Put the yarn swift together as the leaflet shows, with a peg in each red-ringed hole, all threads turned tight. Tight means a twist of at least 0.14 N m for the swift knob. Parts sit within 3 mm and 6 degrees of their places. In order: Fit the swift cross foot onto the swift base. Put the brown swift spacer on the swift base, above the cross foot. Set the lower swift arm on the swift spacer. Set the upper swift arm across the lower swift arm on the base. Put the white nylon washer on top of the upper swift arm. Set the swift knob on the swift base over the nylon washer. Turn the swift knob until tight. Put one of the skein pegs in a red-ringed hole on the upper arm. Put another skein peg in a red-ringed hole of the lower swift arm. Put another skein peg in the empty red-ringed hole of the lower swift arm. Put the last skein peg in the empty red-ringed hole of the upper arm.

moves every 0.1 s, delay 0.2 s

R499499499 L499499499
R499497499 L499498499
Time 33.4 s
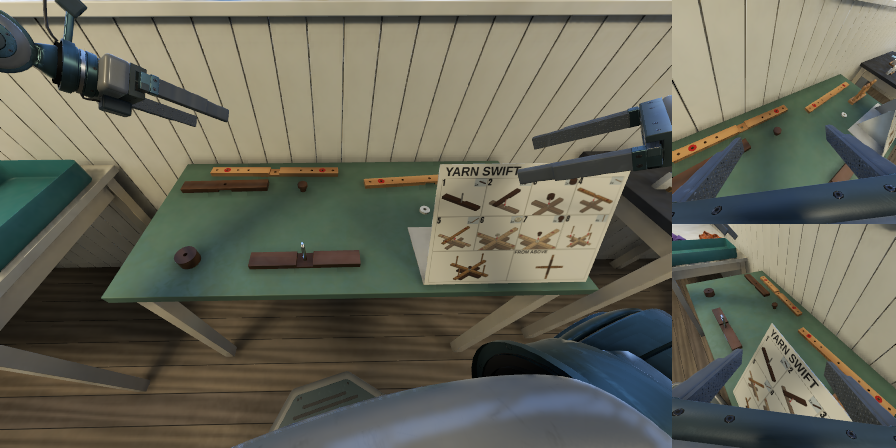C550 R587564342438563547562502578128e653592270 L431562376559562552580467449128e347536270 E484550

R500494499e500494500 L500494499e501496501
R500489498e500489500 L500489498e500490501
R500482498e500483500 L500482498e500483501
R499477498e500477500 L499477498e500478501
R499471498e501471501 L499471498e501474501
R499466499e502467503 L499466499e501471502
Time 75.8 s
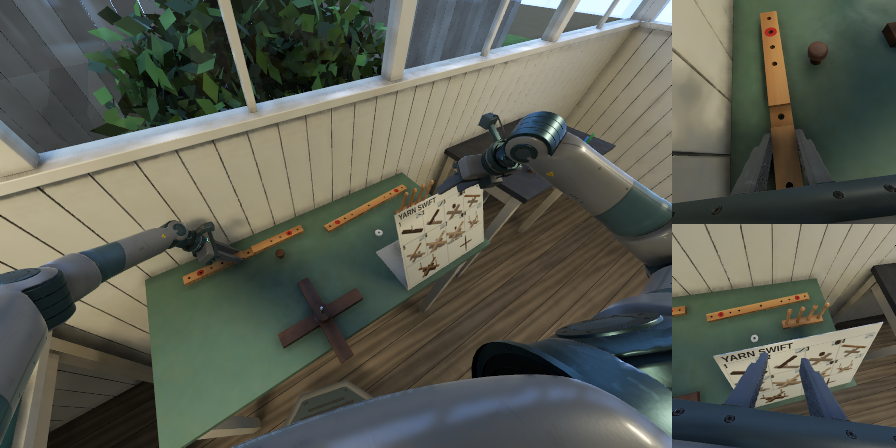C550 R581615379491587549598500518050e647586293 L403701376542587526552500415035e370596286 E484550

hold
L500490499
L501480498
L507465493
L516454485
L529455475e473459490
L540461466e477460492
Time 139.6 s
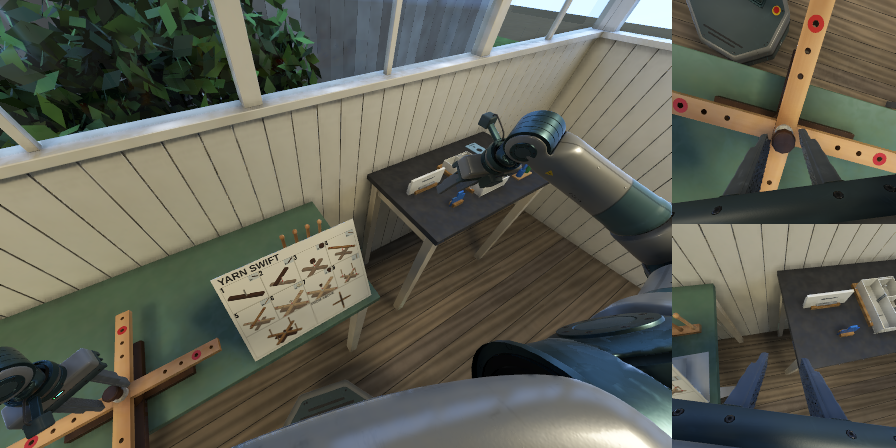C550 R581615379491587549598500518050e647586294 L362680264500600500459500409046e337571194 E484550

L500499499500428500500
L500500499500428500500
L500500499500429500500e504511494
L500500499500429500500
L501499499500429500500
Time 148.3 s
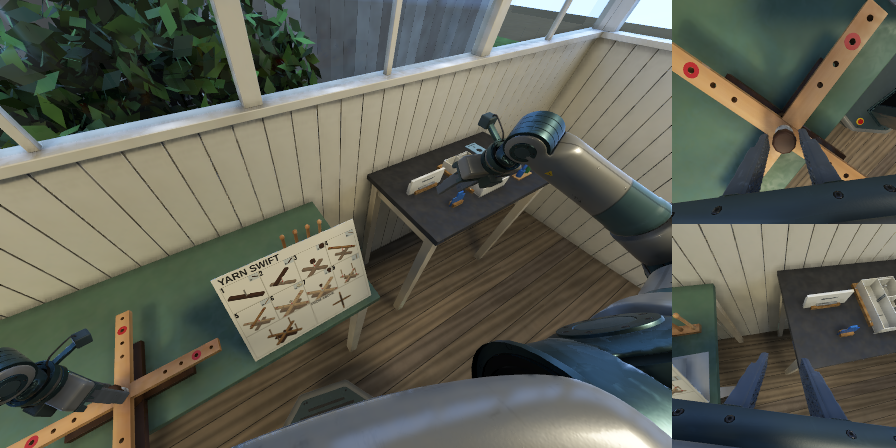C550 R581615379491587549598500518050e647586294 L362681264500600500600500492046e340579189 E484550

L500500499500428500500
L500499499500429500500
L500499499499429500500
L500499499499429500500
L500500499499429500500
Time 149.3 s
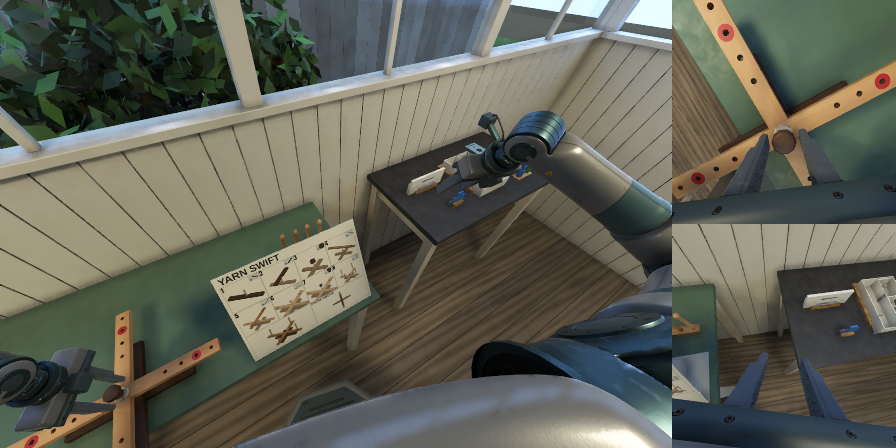C550 R581615379491587549598500518050e647586294 L362681264501600501474500596046e353602180 E484550

L500500499499462500500
hold
L500499499500495501500
hold
hold
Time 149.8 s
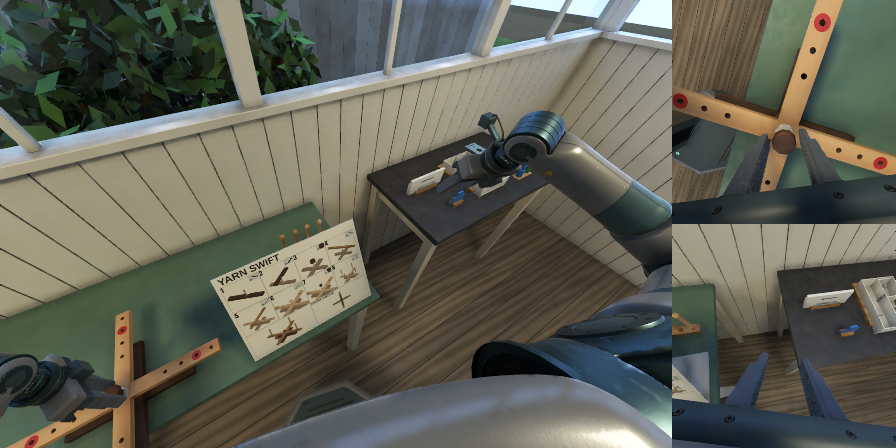C550 R581615379491587549598500518050e647586294 L362681264501600500416501554046e362616179 E484550

L500499499500500500474
hold
hold
hold
hold
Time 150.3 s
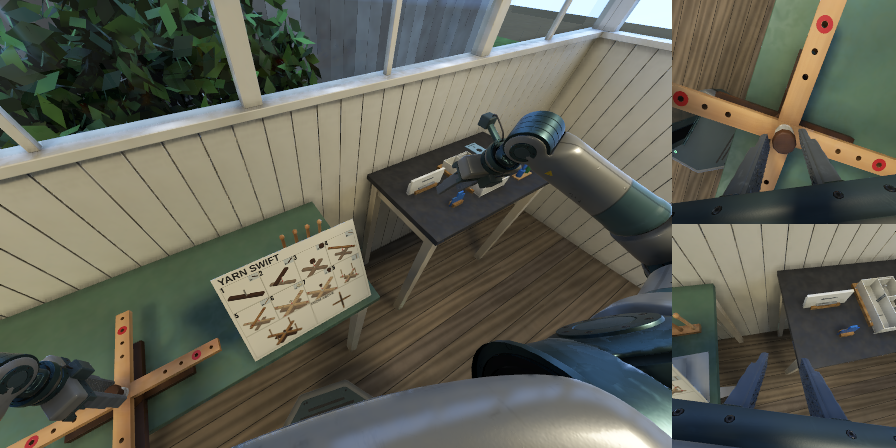C550 R581615379491587549598500518050e647586294 L362681264501600500415500553046e362616179 E484550

hold
hold
hold
L500500499500504500500
L500500499500522500500
L500500499500544500500
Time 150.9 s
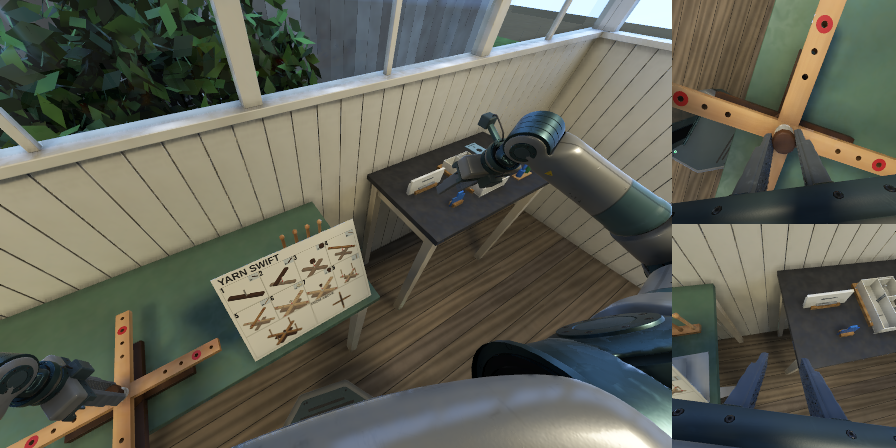C550 R581615379491587549598500518050e647586294 L362681264501600500416500554033e362616179 E484550

L500500499500561500500
L500500499501568500500
L500500499501570500500
L500500499501571500500
L500500499501572500500
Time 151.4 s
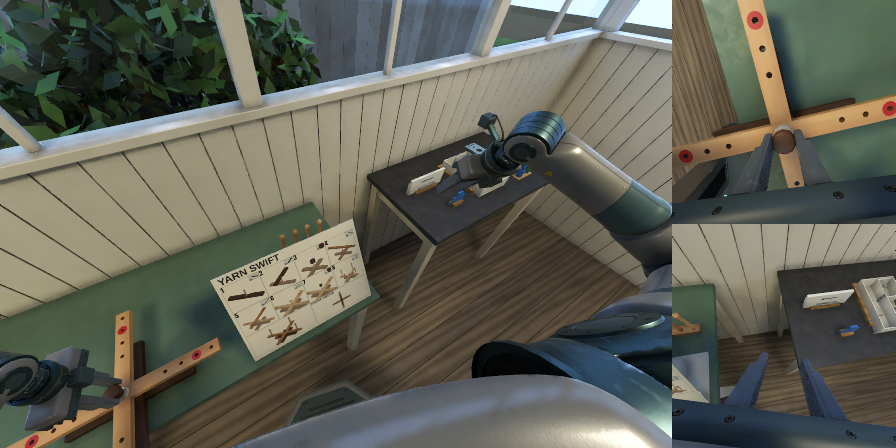C550 R581615379491587549598500518050e647586295 L362681264501600500468500595033e354606180 E484550

L500500499501572500500
L500500499501571500500
L500500499501571500500
L500500499501571500500
L500500499501571500500
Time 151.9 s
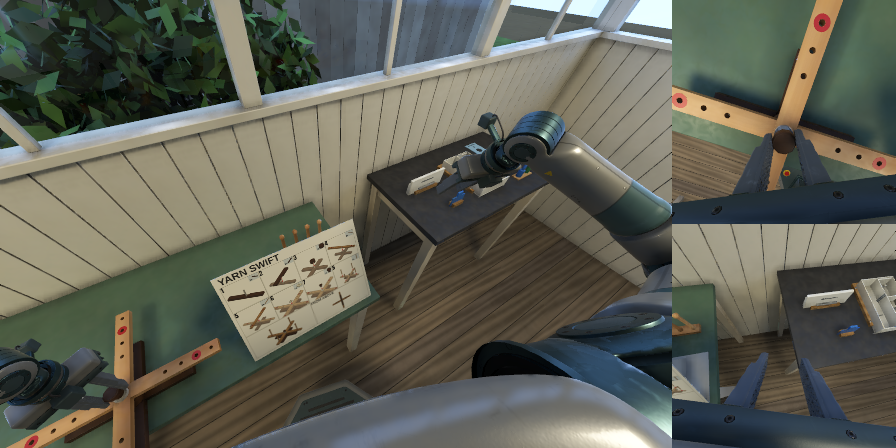C550 R581615379491587549598500518050e647586294 L362681264500600499571500571033e343587186 E484550

L500500499501571500500
L500500499501571499500
L500500499501571499500
L500500499500571499500
L500500499500572499500
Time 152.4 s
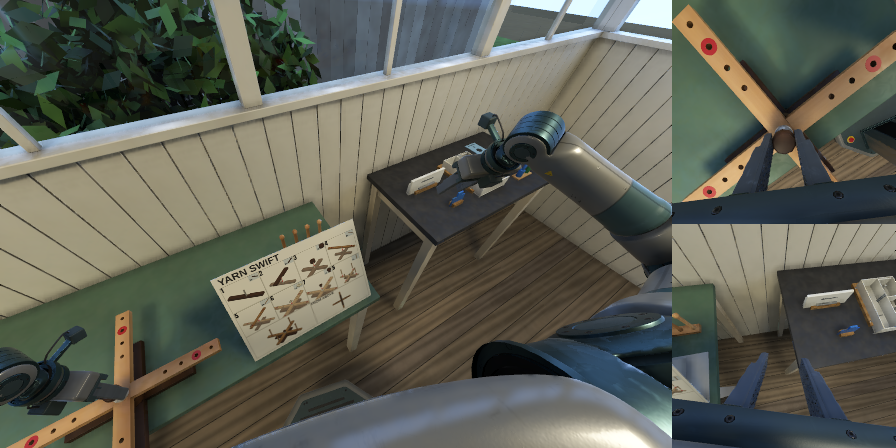C550 R581615379491587549598500518050e647586294 L362681264500600500598500478033e339578190 E484550

L500500499500572500500
L500500499500572500500
L500500499500571500500
L500500499500571500500
L500500499500571500500
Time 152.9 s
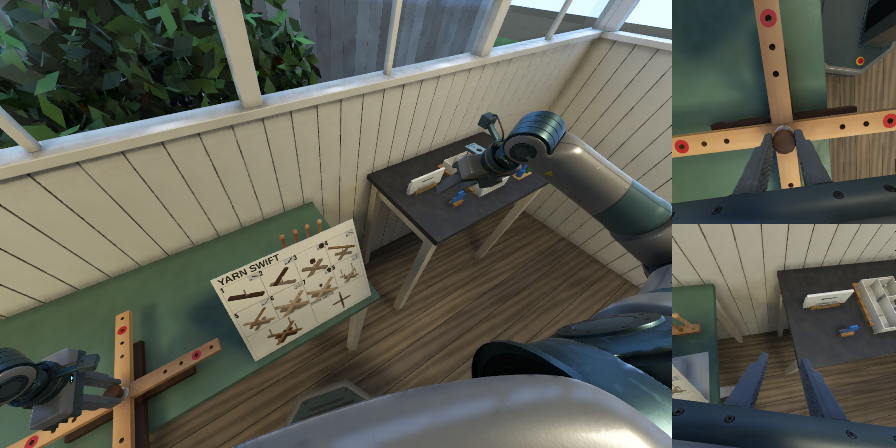C550 R581615379491587549598500518050e647586294 L362681264500600500543500409033e338575192 E484550

L500500499500571500500
L500500499500572500500
L500500499501572500500
L500500499501572500500
L500500499501571500500
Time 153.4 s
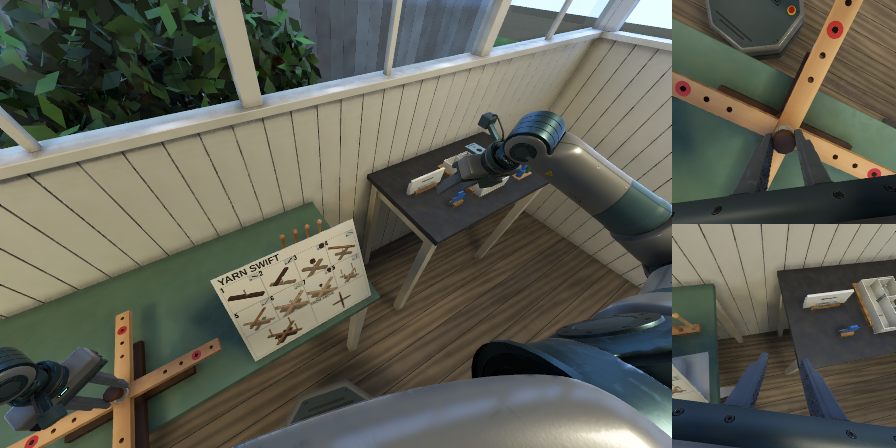C550 R581615379491587549598500518050e647586294 L362681264501600500438500422033e337572194 E484550

L500500499501567500500
L500500499501549500500
hold
L500500499500511500500
L500500499500503500500
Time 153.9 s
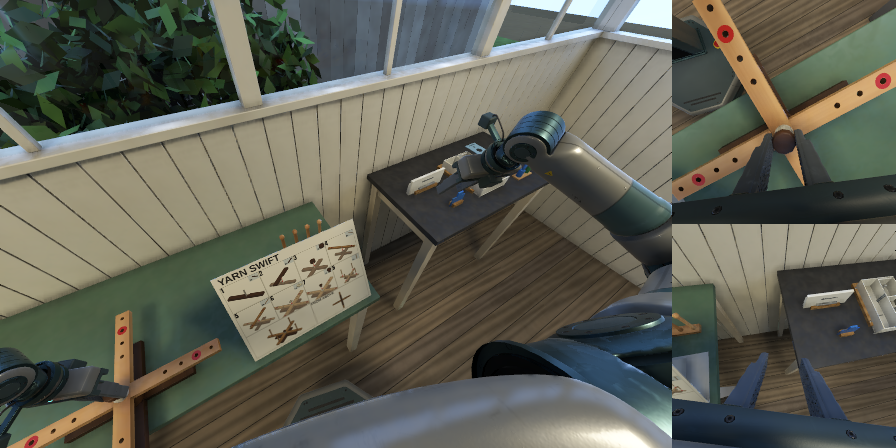C550 R581615379491587549598500518050e647586294 L362681264500600500401500489033e336571195 E484550

hold
hold
L500500499500500500513
hold
hold
hold
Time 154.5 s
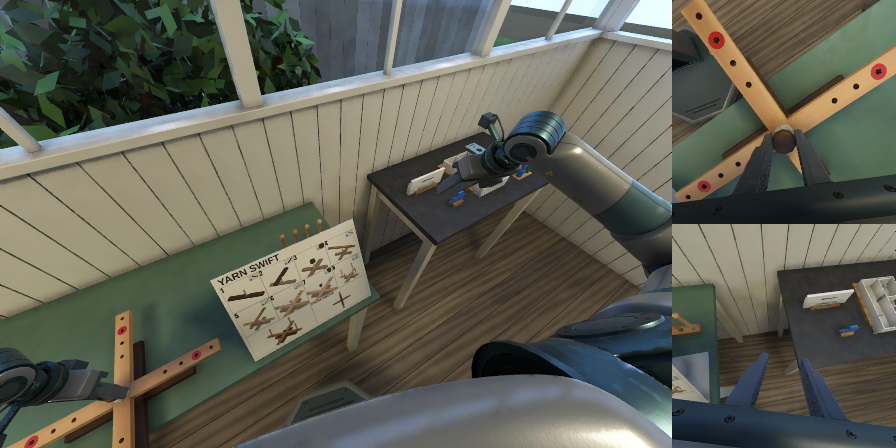C550 R581615379491587549598500518050e647586294 L362681264500600500400500494046e336571195 E484550

L501499500500487500500
L501499500500465500500
L501499499500444500500
L500500499500432500500
L500500499500428500500
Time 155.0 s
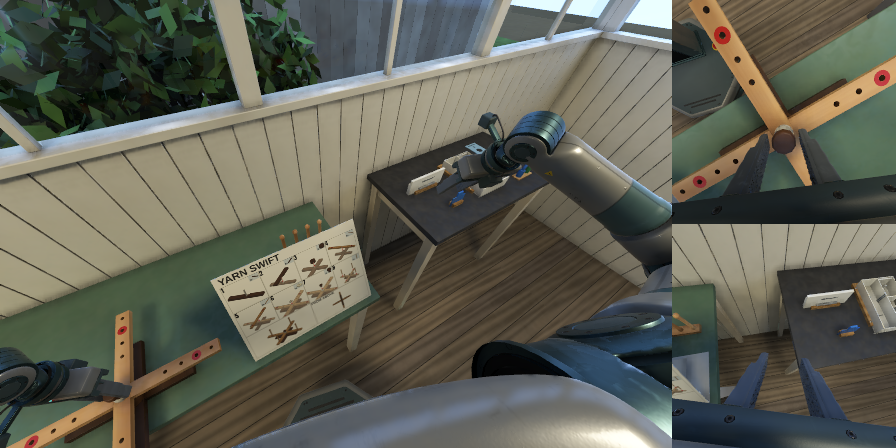C550 R581615379491587549598500518050e647586294 L362681264500600500402501481046e337571195 E484550

L500500499500427500500
L500499499500426500500
L500499499500426500500e502506495
L500499499500426499500
L501500499500426499500
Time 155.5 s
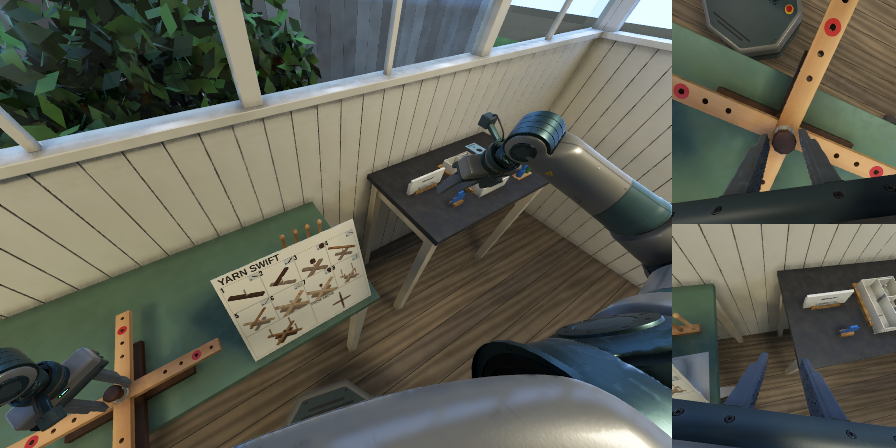C550 R581615379491587549598500518050e647586294 L362681264500600500472500404046e337573194 E484550

L500500499500426500500
L501500499500426500500
L500499499500426500500
L500499499500426500500e505513493
L500499499500426500500
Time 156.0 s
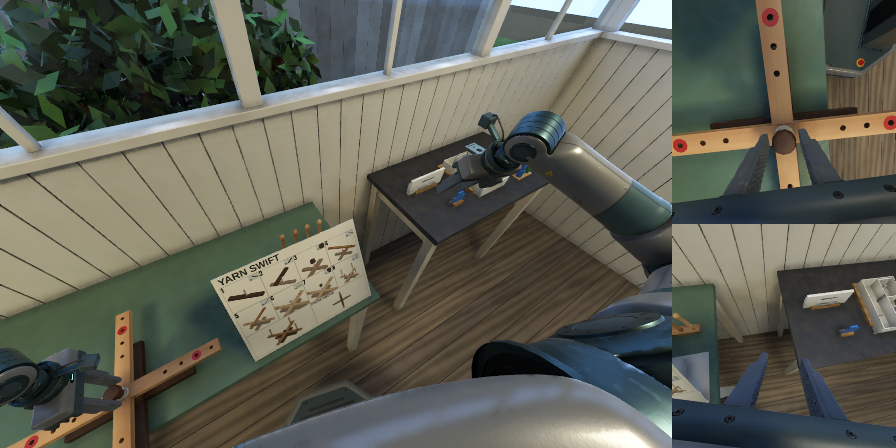C550 R581615379491587549598500518050e647586294 L362682264501600500561500421046e338575192 E484550

L501500499500426500500
L500500499499426500500
L500499499500426500500
L500499499500426500500
L500499498500426500500
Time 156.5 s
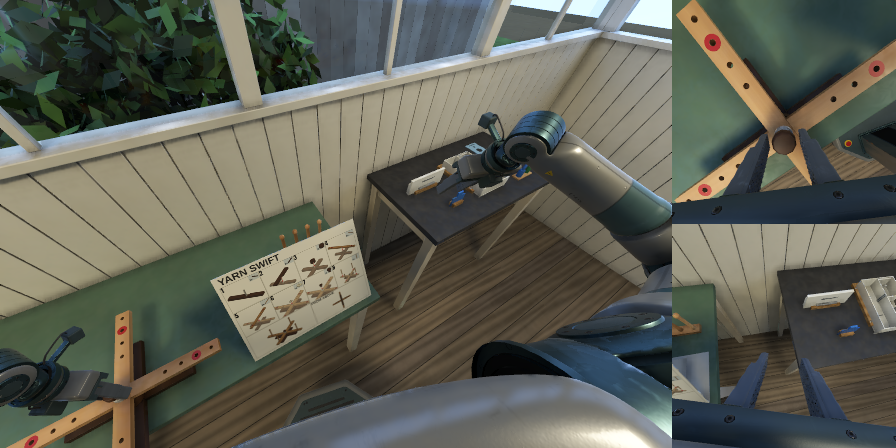C550 R581615379491587549598500518050e647586294 L362681264501600500597499524046e341582188 E484550

L501500499500426500500
L501500499499426500500
L500500499499426500500
L500500499499426500500
L500500498500439500500
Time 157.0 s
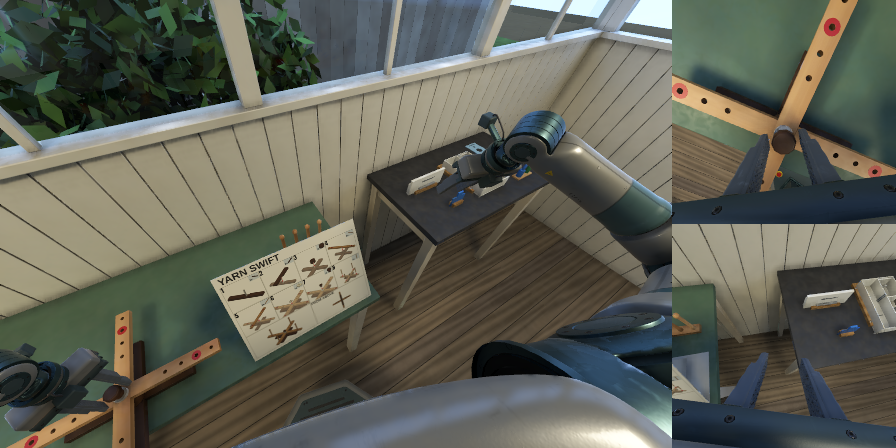C550 R581615379491587549598500518050e647586294 L362681264501600500528499596046e347594183 E484550

L500500499500461500500
L500499499
hold
hold
hold
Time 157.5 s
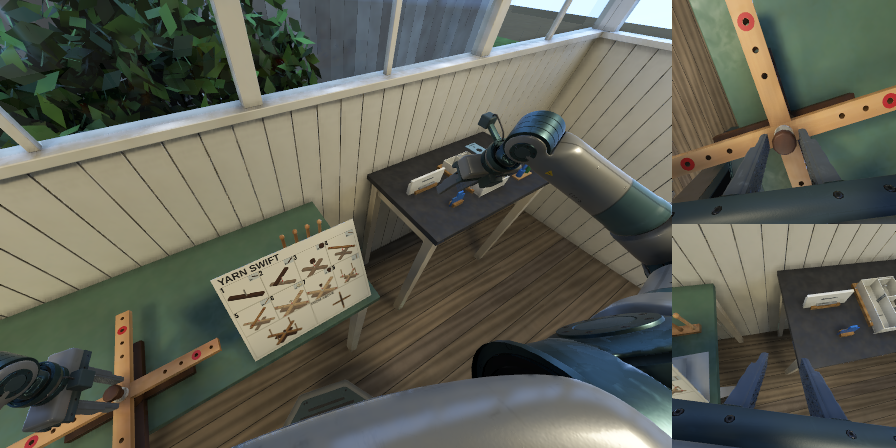C550 R581615379491587549598500518050e647586295 L362681264501600501463500593046e353604180 E484550

L501500499500500500474
hold
hold
hold
hold
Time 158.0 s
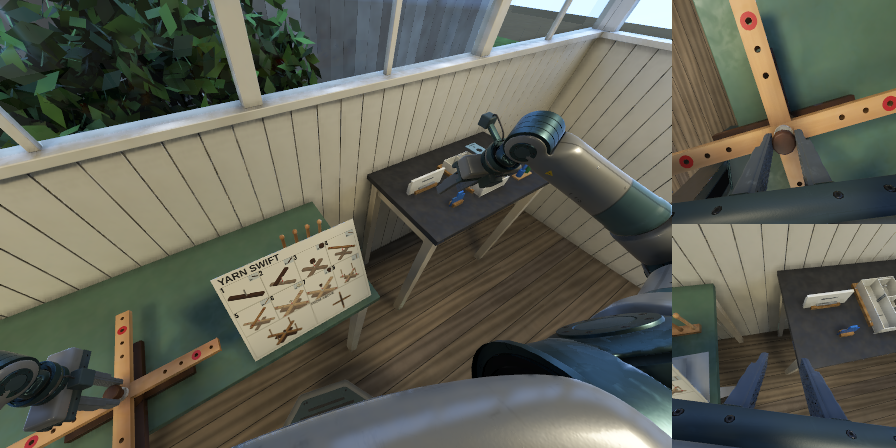C550 R581615379491587549598500518050e647586295 L362681264501600500463500593033e353604180 E484550

L500501499
L500502499500504500500
L500502499500521500500
L500502499500542500500
L500503499500558500500
L500503499500565500500
L500503499501568500500
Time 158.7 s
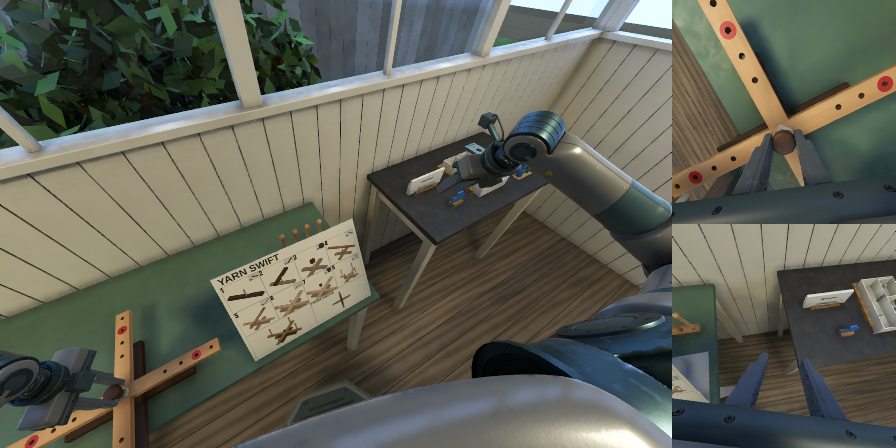C550 R581615380491587549598500518050e647586295 L362682265501600500498500600033e349598182 E484550

L500503499501568500500
L500503499501569500500
L500503499501569500500
L500503499501569500500
L500503499501568500500
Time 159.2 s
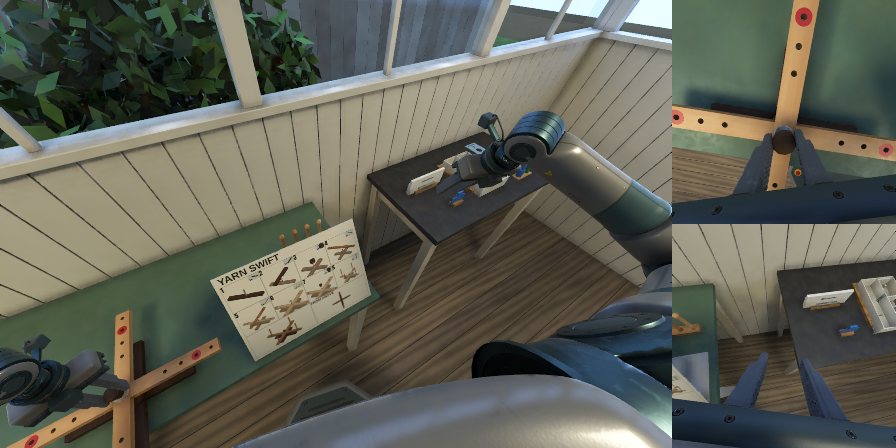C550 R581615380491587549598500518050e646586295 L362682264501600500574500567033e343587186 E484550

L500503499501568500500
L500503499501569500500
L500503499501569500500
L500503499500569500500
L500503499500568500500
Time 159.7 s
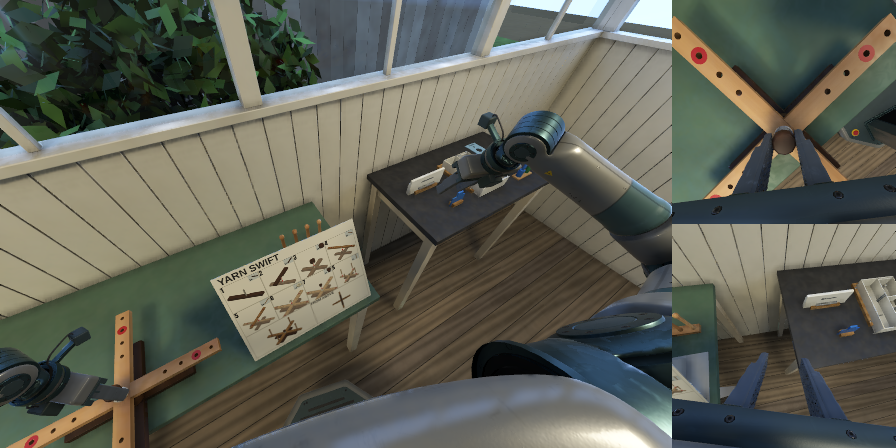C550 R581615379491587549598500518050e647586295 L362682264500600500597500478033e339579191 E484550

L500503499500568500500
L500503499501569500500
L500503499501565500500
L500503499500548500500
hold
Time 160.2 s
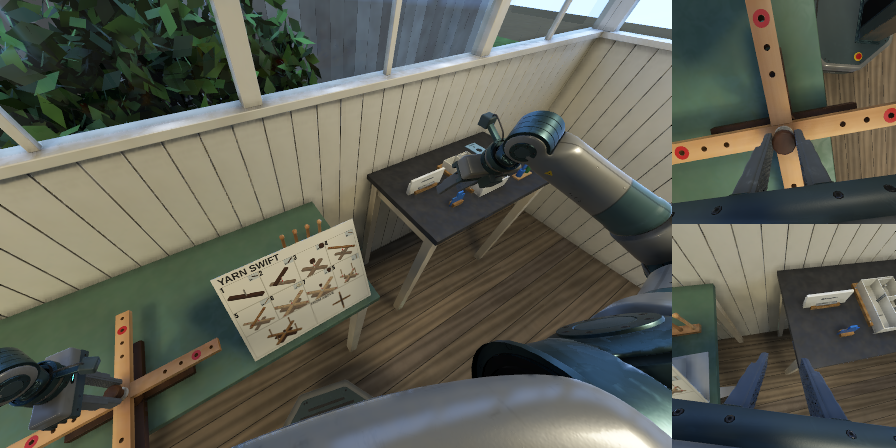C550 R581615379491587549598500518050e647586295 L362682264500600500530500404033e337574193 E484550

L500503499500512500500
hold
hold
hold
L500502499500502500514
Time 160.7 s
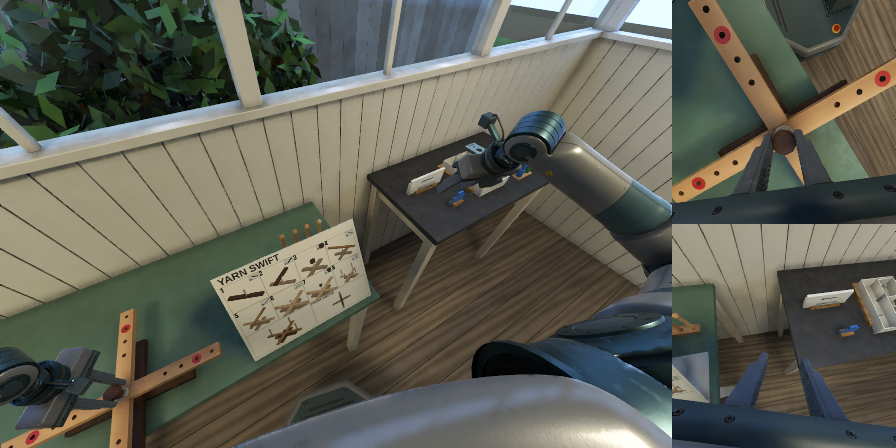C550 R581615379491587549598500518050e647586295 L362682264500600500508500400033e337574194 E484550

hold
hold
L500500499
L500493499
L501483499
L506475507501500499500
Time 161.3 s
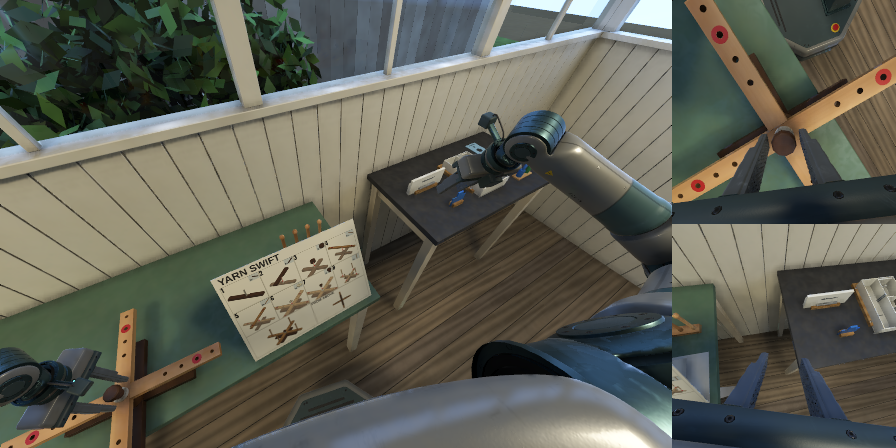C550 R581615379491587549598500518050e647586294 L362682264500600500506500400047e338574193 E484550

L516473520501498498500
L528478534501497497500
L536486544501496496500
L540491550501496495493
L542494553502495494500
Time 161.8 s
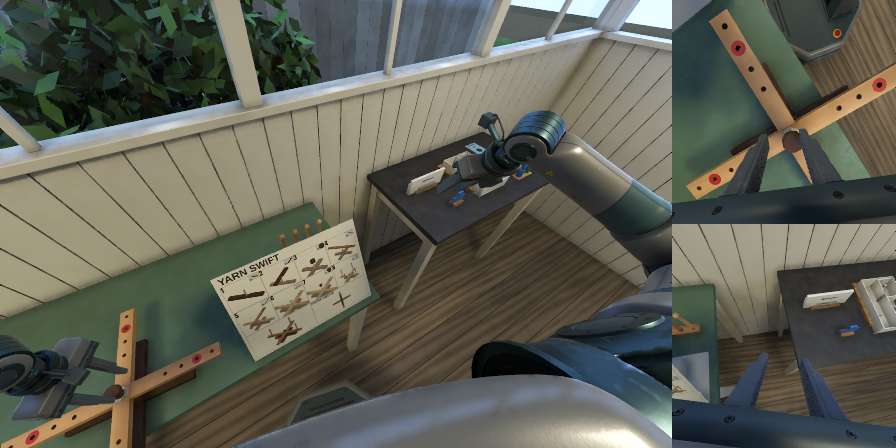C550 R581615379491587549598500518050e647586295 L366674269502600501508501400047e337575195 E484550

L541492552502495494500
L539489548503494494500
L530489537502495495500
L519492522
hold
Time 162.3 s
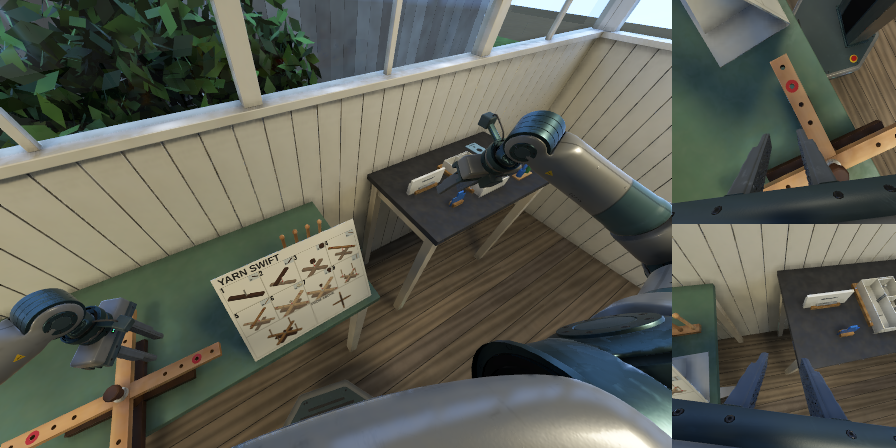C550 R581615379491587549598500518050e647586294 L384671292511599504516502401040e345604211 E484550

hold
hold
hold
hold
B499506496
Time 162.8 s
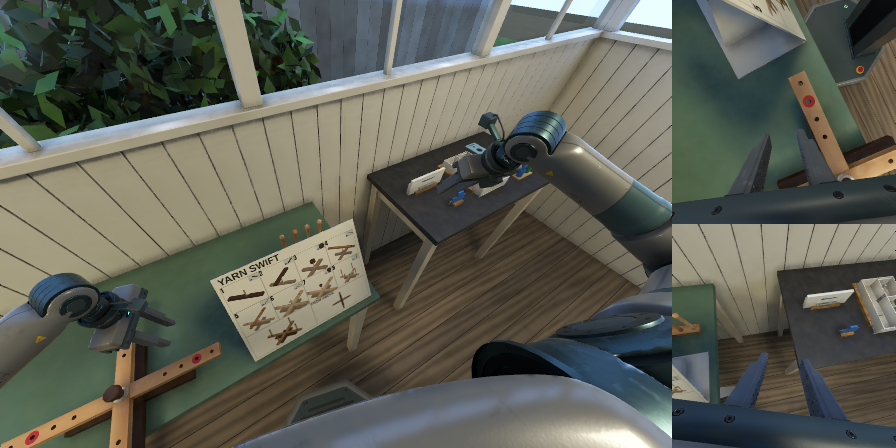C550 R581615379491587549598500518050e647586294 L387669296512599504518502402040e346606214 E484550

B498518490
B496531482
B495542476
B494552470
B493560466
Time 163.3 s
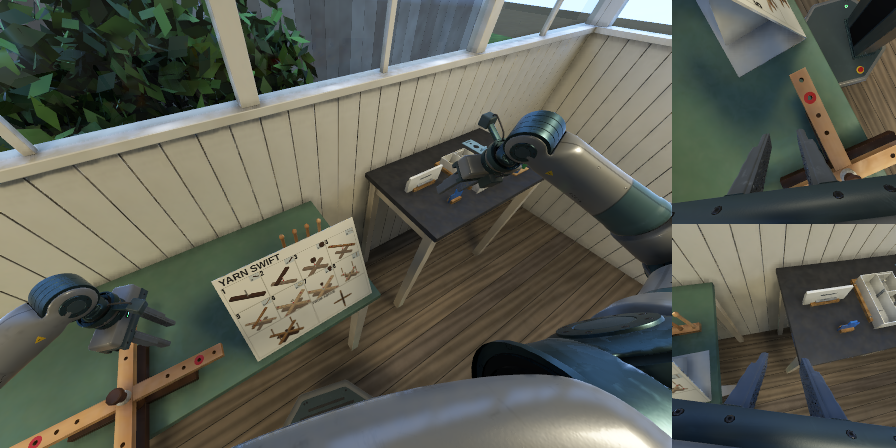C550 R580616379491587548598500518050e645586293 L386669295512599504518502402040e344605213 E484550

B492564463
B493566462
B493565462
B493561464
B494555468
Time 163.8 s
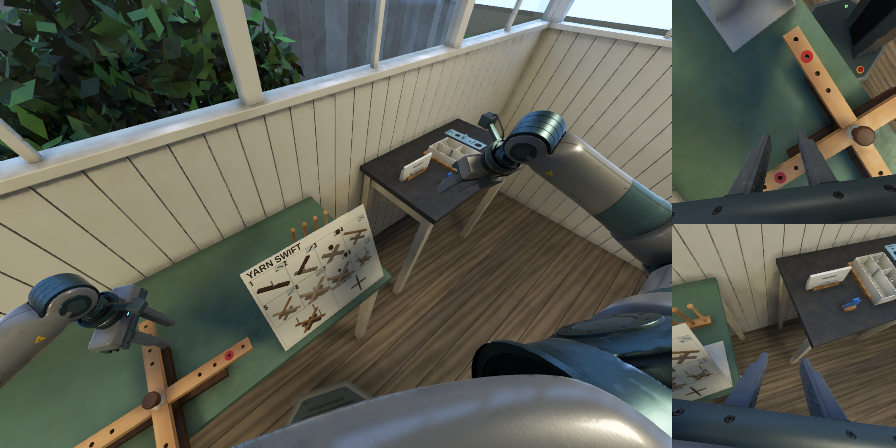C550 R581615379491587549598500518050e645586291 L387669296512599505518502402040e343606215 E484550

B495547473
B495537479
B496525485
hold
hold
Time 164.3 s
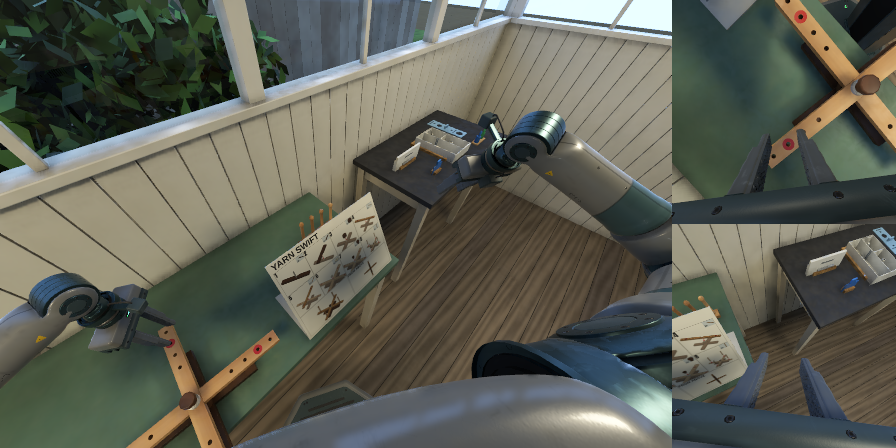C550 R581614379492587549598499518050e648586295 L387670296513599505518502402040e348606215 E484550

hold
hold
hold
hold
hold
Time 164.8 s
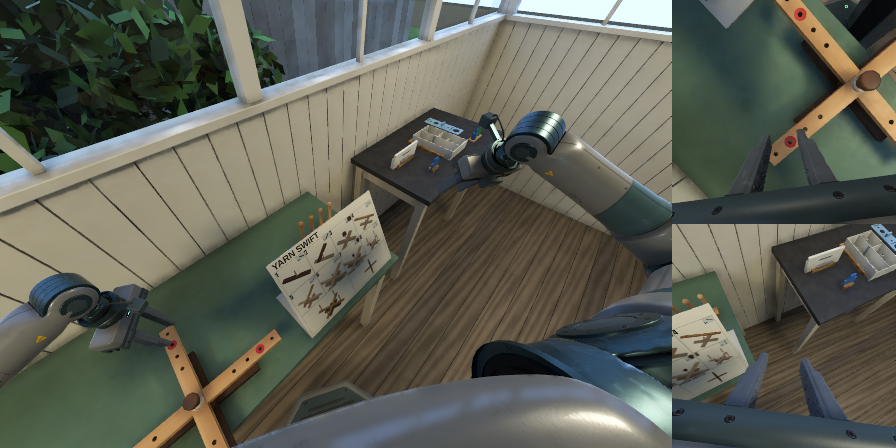C550 R581615379491587549598500518050e646586294 L386669295512599504518502402040e345606213 E484550

hold
hold
L514501515500498498500
L527503531501496496500
L541506546501493493500
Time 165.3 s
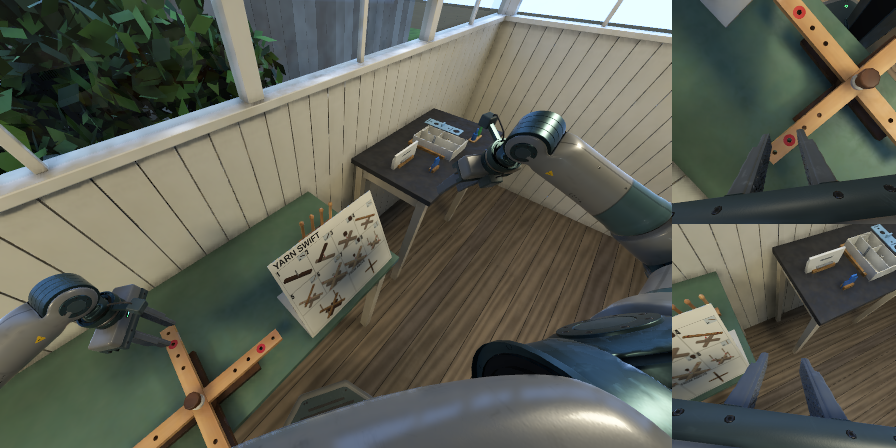C550 R581615379491587549598500518050e647586294 L387669296512599505518502402040e346606214 E484550

L547507552502491490500
L550507555503490489500
L550505556503490489500
L548503558503491491500e537530549
L546501558503492492500e539526551
